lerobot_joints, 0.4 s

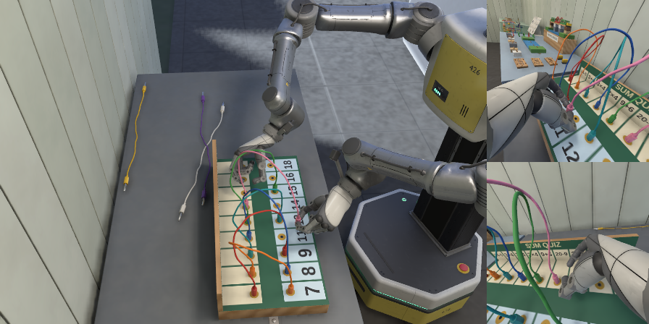R joints 85 45 -90 87 -142 40 -46, 769 -34 104, 30 64 -71, 91 -42 1, 11, tips 17 32 122, 18 70 124, 7 47 78, -11 43 70. L joints 88 52 -94 109 -147 75 -16, 702 148 109, 59 -40 -71, -56 -83 0, 2, tips 17 -37 122, 19 -62 124, 7 -49 68, -11 -46 61. Torso joints 643. Base. Camera 1111 764 1056, -27 -65 -71, -93 38 0
{"right_j1.pos": 85.2, "right_j2.pos": 44.9, "right_j3.pos": -89.8, "right_j4.pos": 87.4, "right_j5.pos": -142.1, "right_j6.pos": 39.9, "right_j7.pos": -46.4, "right_grip.pos": 10, "right_thumb_x.pos": 16.6, "right_thumb_y.pos": 31.6, "right_thumb_z.pos": 121.8, "right_index_x.pos": 18.1, "right_index_y.pos": 70.4, "right_index_z.pos": 123.6, "right_middle_x.pos": 6.7, "right_middle_y.pos": 46.8, "right_middle_z.pos": 78.3, "right_ring_x.pos": -10.7, "right_ring_y.pos": 43.2, "right_ring_z.pos": 69.7, "left_j1.pos": 87.9, "left_j2.pos": 52.1, "left_j3.pos": -94.3, "left_j4.pos": 108.6, "left_j5.pos": -147.3, "left_j6.pos": 74.5, "left_j7.pos": -15.5, "left_grip.pos": 2, "left_thumb_x.pos": 17.5, "left_thumb_y.pos": -37.3, "left_thumb_z.pos": 122.0, "left_index_x.pos": 18.8, "left_index_y.pos": -61.9, "left_index_z.pos": 123.7, "left_middle_x.pos": 7.1, "left_middle_y.pos": -48.6, "left_middle_z.pos": 68.3, "left_ring_x.pos": -10.6, "left_ring_y.pos": -46.3, "left_ring_z.pos": 60.8, "t1.pos": 642.6, "forward.pos": 0.0, "left.pos": 0.0, "turn_left.pos": 0.0}

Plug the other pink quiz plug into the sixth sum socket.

{"right_j1.pos": 86.7, "right_j2.pos": 46.0, "right_j3.pos": -92.0, "right_j4.pos": 84.7, "right_j5.pos": -137.0, "right_j6.pos": 32.6, "right_j7.pos": -52.3, "right_grip.pos": 11, "right_thumb_x.pos": 16.3, "right_thumb_y.pos": 32.2, "right_thumb_z.pos": 121.8, "right_index_x.pos": 18.0, "right_index_y.pos": 70.4, "right_index_z.pos": 123.6, "right_middle_x.pos": 6.7, "right_middle_y.pos": 46.6, "right_middle_z.pos": 79.7, "right_ring_x.pos": -10.7, "right_ring_y.pos": 43.2, "right_ring_z.pos": 71.0, "left_j1.pos": 87.5, "left_j2.pos": 49.9, "left_j3.pos": -93.9, "left_j4.pos": 104.3, "left_j5.pos": -146.8, "left_j6.pos": 73.8, "left_j7.pos": -16.3, "left_grip.pos": 0, "left_thumb_x.pos": 18.5, "left_thumb_y.pos": -42.8, "left_thumb_z.pos": 120.6, "left_index_x.pos": 19.8, "left_index_y.pos": -57.3, "left_index_z.pos": 122.2, "left_middle_x.pos": 7.1, "left_middle_y.pos": -47.9, "left_middle_z.pos": 69.6, "left_ring_x.pos": -10.6, "left_ring_y.pos": -46.2, "left_ring_z.pos": 61.6, "t1.pos": 642.6, "forward.pos": 0.1, "left.pos": 0.1, "turn_left.pos": 0.0}
